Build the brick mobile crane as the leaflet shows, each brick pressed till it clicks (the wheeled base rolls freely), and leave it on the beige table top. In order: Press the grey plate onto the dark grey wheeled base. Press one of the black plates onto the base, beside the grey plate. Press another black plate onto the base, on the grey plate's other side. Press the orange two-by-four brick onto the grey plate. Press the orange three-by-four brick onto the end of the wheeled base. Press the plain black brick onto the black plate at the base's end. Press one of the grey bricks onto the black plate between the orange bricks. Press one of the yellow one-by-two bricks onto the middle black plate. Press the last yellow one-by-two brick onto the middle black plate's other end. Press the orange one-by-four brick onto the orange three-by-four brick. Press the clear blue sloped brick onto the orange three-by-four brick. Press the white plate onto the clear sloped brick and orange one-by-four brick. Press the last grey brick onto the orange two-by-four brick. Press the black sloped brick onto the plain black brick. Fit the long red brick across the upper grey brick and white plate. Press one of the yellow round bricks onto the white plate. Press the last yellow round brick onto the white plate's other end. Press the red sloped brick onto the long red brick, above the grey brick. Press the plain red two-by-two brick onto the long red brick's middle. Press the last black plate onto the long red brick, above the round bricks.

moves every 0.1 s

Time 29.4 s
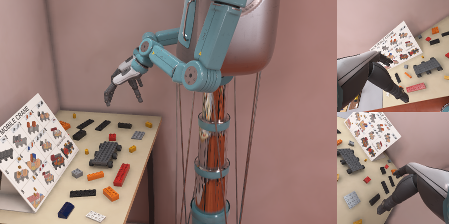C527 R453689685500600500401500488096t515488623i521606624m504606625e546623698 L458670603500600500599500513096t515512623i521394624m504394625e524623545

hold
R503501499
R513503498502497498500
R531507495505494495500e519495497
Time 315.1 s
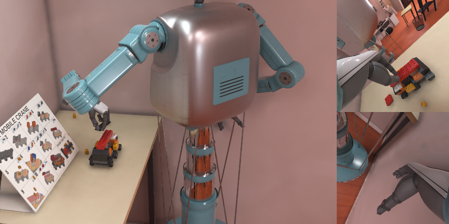C527 R574751698541591495423538551096t515488623i521606624m504606625e622664648 L428714632500600500401500517000t515464625i516443625m506456570e425653574

Lm500500502
Lm500500502
Lm500500502
Lm500500502
hold
Lm500500501
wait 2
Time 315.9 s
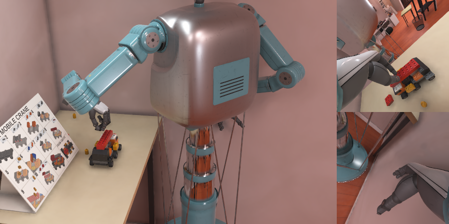C527 R574751698541591495423537551096t515488623i521606624m504606625e622664648 L428714631500600500401500517000t515464625i516443625m506456574e425653574

L503489503t500505500i499495500e495494500
L506479507500502500500t500510500i499489500e490488503
L511478514500512500500t500511500i499489500e486493516
L516483520500524500500e485501531
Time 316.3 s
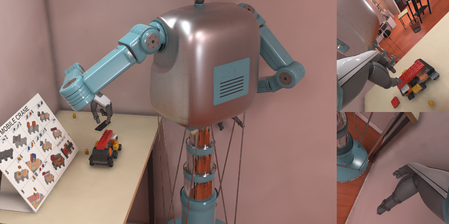C527 R574751698541591495423538551096t515488623i521606624m504606625e622664648 L431706635500600500404500528013t515473625i515434625m506456574e422650576

L523485528500533500500i500496500e485509547
L528484534500538500500e486511559
L530484538500540499500e489509568
L530485538500540500500e493502573
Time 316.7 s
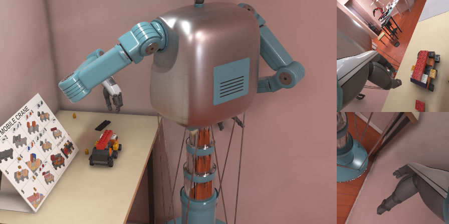C527 R574751698541591495423538551096t515488623i521606624m504606625e622664648 L442700650500600500432500574016t515475625i515431625m506456574e415654599

L526487537500540500500e494491573
L520490535500540500500e496480570
L506497534500539500500e498473562
L491504533500539500500e500468552
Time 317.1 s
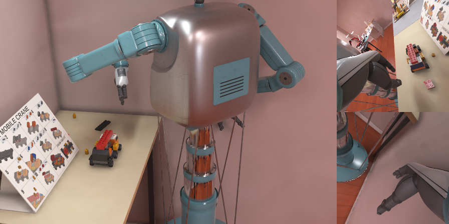C527 R574751698541591495423538551096t515488623i521606624m504606625e622664648 L447697665500600500483500599016t515475625i515431625m506456574e412647628

L476512532500539500500e500466540
L467516530501539500500e500463532
L462518529501539500500e501463527
L461518529501540500500e502473520
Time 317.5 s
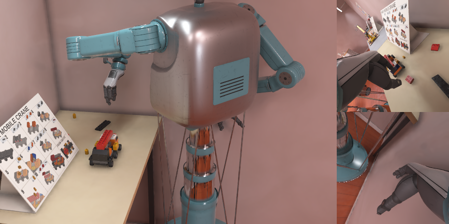C527 R574751698541591495423537551096t515488623i521606624m504606625e622663648 L433704677500600500539500592016t515475625i515431625m506456574e412632643

L461518529500540500500e502486511
L462519528500540500500e501494505
L462519528501540500500
L463519529501541500500
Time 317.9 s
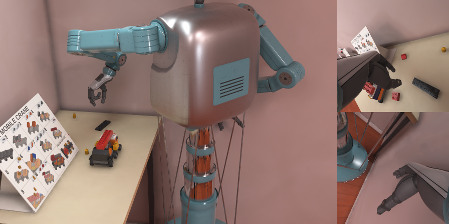C527 R574751698541591495423538551096t515488623i521606624m504606625e622664648 L417712688500600500583500556016t515475625i515431625m506456574e412628646

L463520529501541500500
L462520529501540500500
L462520529501540500500
L462519528502540500500
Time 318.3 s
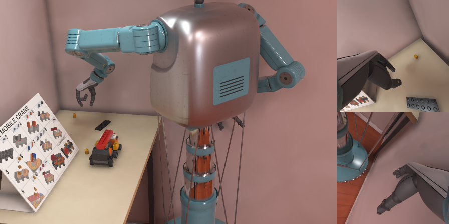C527 R574751698541591495423537551096t515488623i521606624m504606625e622664648 L400719700500600499600500502016t515475625i515431625m506456574e411628645

L463520528502540500500
L464520527501540499500
L470517523501539499500
L477515518501535499500e501512494
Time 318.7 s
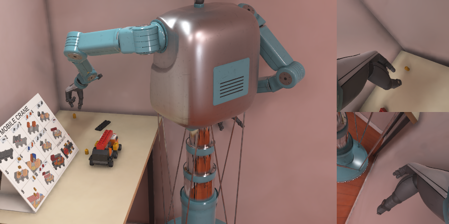C527 R574751698541591495423537551096t515488623i521606624m504606625e622664648 L387726709500600499589500454016t515475625i515431625m506456574e411630642

L483517513501522500500e506516500
L487518510e510520506
L494514506
hold
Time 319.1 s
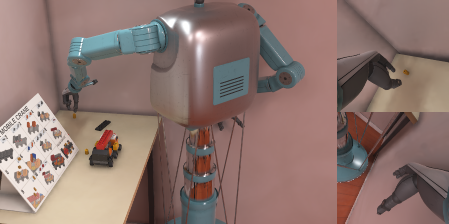C527 R574751698541591495423537551096t515488623i521606624m504606625e622664648 L381732713500600500578500438016t515475625i515431625m506456574e414636644

L500501500
hold
hold
hold
hold
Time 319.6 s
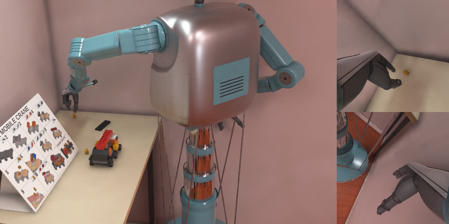C527 R574751698541591495423538551096t515488623i521606624m504606625e622664648 L381732713500600500578500438016t515475625i515431625m506456574e414637644

L501507508
L502514515
L504518517
L502518514501500500500
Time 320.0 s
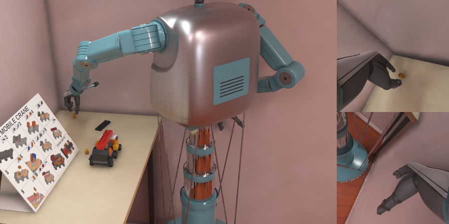C527 R574751698541591495423538551096t515488623i521606624m504606625e622664648 L381737719500600500578500438016t515475625i515431625m506456574e419642650

L501518508e521525509
L500516503e518522505
L500510500e511513503
hold
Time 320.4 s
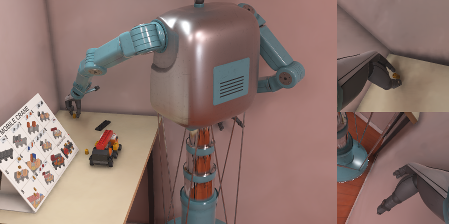C527 R574751698541591495423538551096t515488623i521606624m504606625e622664648 L382743720501600501579500438016t515475625i515431625m506456574e426650653

hold
hold
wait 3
Lt500492500i500505500
hold
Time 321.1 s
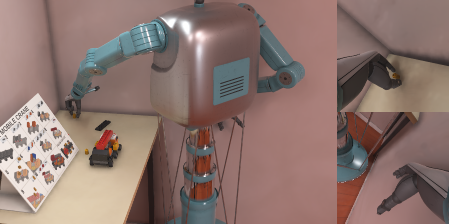C527 R574751698541591495423537551096t515488623i521606624m504606625e622664648 L382743720500600501579500438015t515474625i515432625m506456574e427650653

Li500505500
Lt500494500i500505500
Lt500495500i500505500
Lt500494500i500505500
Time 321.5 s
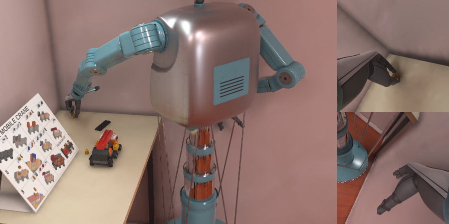C527 R574751698541591495423537551096t515488623i521606624m504606625e622664648 L382743720500600501579500438004t515466625i515438626m506456574e427650653

Lt500496499i500504499
Lt501489496i502510497m500500498
Lt502483493i503516494m500500497
Lt502481492i503518493m500500497
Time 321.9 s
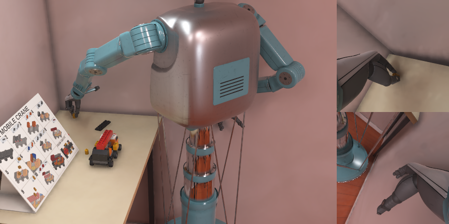C527 R574751698541591495423537551096t515488623i521606624m504606625e622664648 L382743720500600501579500438002t515464625i516439626m506456573e427650653

Lt502481493i503519493m500500497
Lm500500497
Lm500500497
Lm500500497
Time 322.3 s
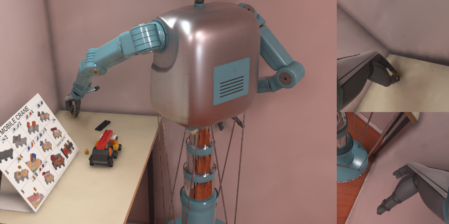C527 R574751698541591495423537551096t515488623i521606624m504606625e622664648 L382743720500600501579500438001t516464624i516440625m506456569e427650653

L501495499
L502485495m500500497
L505480488500495500500
L510482479500486499500
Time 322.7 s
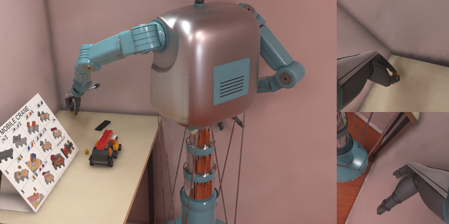C527 R574751698541591495423537551096t515488623i521606624m504606625e622664648 L383738718500600501580501440001t516464624i516440626m507456566e420644649

L516485470499475499500m500500497
L522485460499467499500
L526485453500463500500
L527485449500461500500
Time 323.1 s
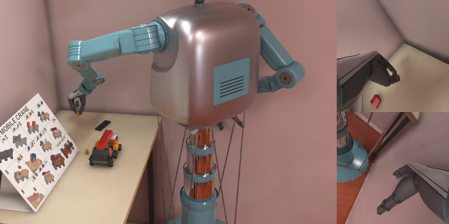C527 R574751698541591495423537551096t515488623i521606624m504606625e622664648 L392731703500600502598500478001t516464624i516440626m507456563e412638640

L527486448499461499500
L527487448498461499500
L528487448498461499500
L528486448499461499500
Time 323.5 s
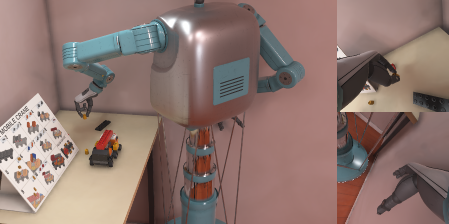C527 R574751698541591495423538551096t515488623i521606624m504606625e622664648 L403725683499600502594500533001t516464624i516440626m507456563e409637632

L528486447499461499500e495501484
L528487447498460499500
L528487448498460498500
L528486448498461498500
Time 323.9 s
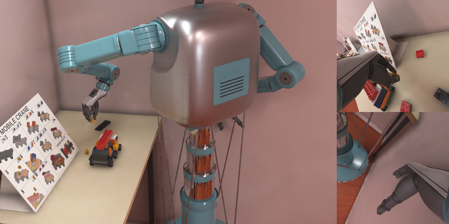C527 R574751698541591495423538551096t515488623i521606624m504606625e622664648 L416719662499600502563499578001t516464624i516440626m507456563e407637623

L526488453498463499500
L520492463498465499500
L515498473499473498500
L512505479499486498500
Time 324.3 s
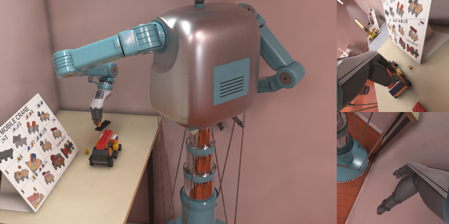C527 R574751698541591495423537551096t515488623i521606624m504606625e622664648 L424715648498600501524499597001t516464624i516440626m507456563e406638613

L509507486
L504505493
hold
hold
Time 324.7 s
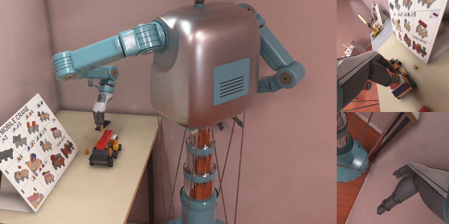C527 R574751698541591495423537551096t515488623i521606624m504606625e622664648 L427717643500600501517499599001t516464624i516440626m507456563e407638611

L501500500
hold
hold
hold
L501502502
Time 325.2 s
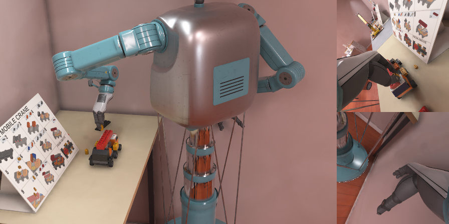C527 R574751698541591495423537551096t515488623i521606624m504606625e622664648 L427717643500600501517499599001t516464624i516440626m507456563e407639611

L502504503499500501500
L502507503
L500510501
L500510500
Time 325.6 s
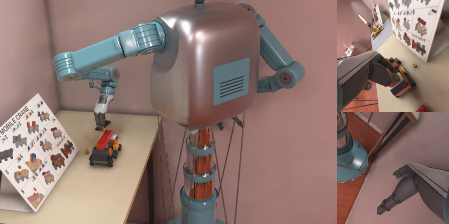C527 R574751698541591495423537551096t515488623i521606624m504606625e622664648 L428720644499600500517501599001t516464624i516440626m507456563e407640613

L500508500
L501505500
L501503500
L501502499
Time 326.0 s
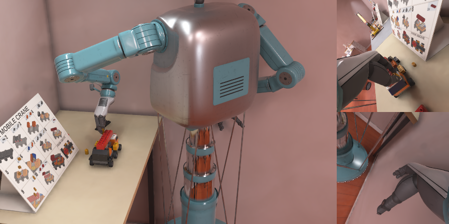C527 R574751698541591495423537551096t515488623i521606624m504606625e622664648 L428722644499600500517500599001t516464624i516440626m507456563e408642614

L501501499
hold
L501500500
L501500500
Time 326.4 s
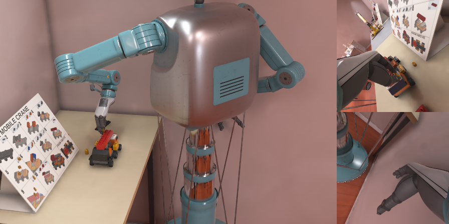C527 R574751698541591495423537551096t515488623i521606624m504606625e622664648 L428722644499600500517500599001t516464624i516440626m507456563e408642614

hold
hold
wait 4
L500501500500500499500
Lt503482494m500499500
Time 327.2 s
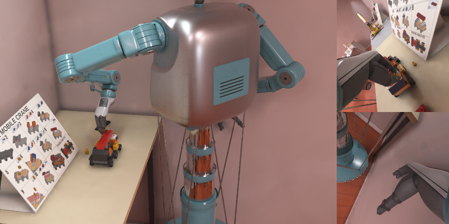C527 R574751698541591495423537551096t515488623i521606624m504606625e622664648 L428722644500600500517500599001t516464624i516440626m507456563e408642614

L500501500
L500501500
L500502500
hold
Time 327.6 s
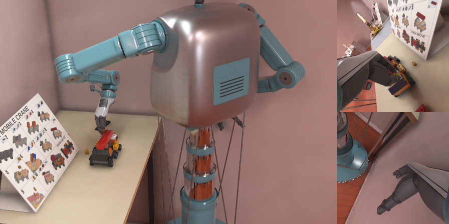C527 R574751698541591495423537551096t515488623i521606624m504606625e622664648 L428723644500600500517500599001t516463624i516440626m507455563e408642614

L500504500
L500506501
hold
hold
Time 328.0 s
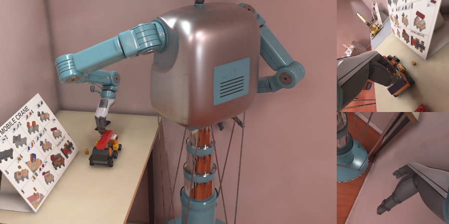C527 R575751698541591495423537551096t515488623i521606624m504606625e622664648 L428724644500600500517500599001t516464624i516440625m507455563e408642614

hold
L500502499
hold
hold
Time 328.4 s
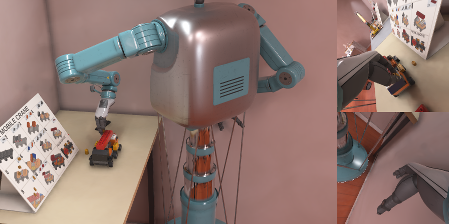C527 R574751698541591495423537551096t515488623i521606624m504606625e622664648 L428724644500600500517500599001t516464625i516440625m507455563e408642614

hold
hold
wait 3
L500501501t501491497i501510497
Lt500499500i500501500
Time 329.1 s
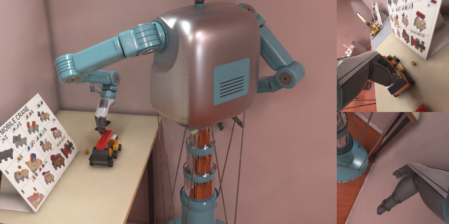C527 R574751698541591495423537551096t515488623i521606624m504606625e622664648 L428724644500600500517500599002t516464625i516439626m507455563e408642614

Lt500501500i500499500
L500500501t500501500i500498500
L500498501t500502500i500498500
L500495500t500502500i500498500
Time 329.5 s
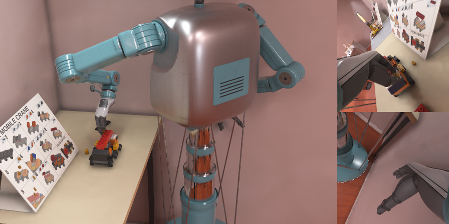C527 R574751698541591495423538551096t515488623i521606624m504606625e622664648 L428723644500600500517500599006t516466625i516437626m507455563e408642614

L500492500t500508500i500494500m500502503
L500489500t500507500i500496500m500502505
L500487500i499498500m500501509
L500488500m500500506
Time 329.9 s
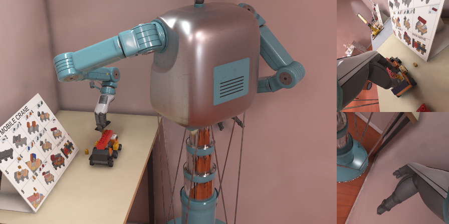C527 R574751698541591495423537551096t515488623i521606624m504606625e622664648 L428718644500600500517500599013t516473625i515433626m507457570e407640613

L500493500m500500503
L500497500m500500502
Lt499500500m500500502
hold
Lm499499502
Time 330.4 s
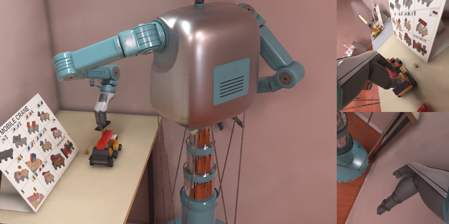C527 R574751698541591495423537551096t515488623i521606624m504606625e622664648 L428717644500600500517500599014t515474625i515433626m507457573e407640613

L500501498t500493500i500507500
L500501495
L500500493i500507500
L500500493t500494499i501507499
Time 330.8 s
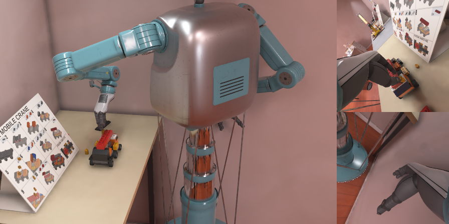C527 R574751698541591495423537551096t515488623i521606624m504606625e622664648 L429717642500600500517500599005t515467625i515439626m506456574e407639611

L500501494501499500500
L500504497t501487496i502513496m500500498
L500505500500500500500t500499500i500501500m501500500
L500507501t500493498i501507498m500500499
